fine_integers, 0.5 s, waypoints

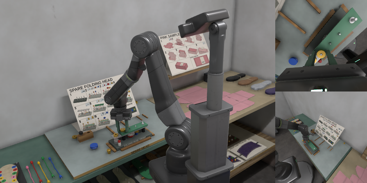R 404 174 908, 0 0 -100, -55 -84 0, 38. Base. Camera -876 551 1699, 86 -33 -39, -38 -92 -7
40363,17362,90794,30082,-8976,9,3771,0,0,0

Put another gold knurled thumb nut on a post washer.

45086,23503,93383,30133,-8803,18,4272,19,-12,1
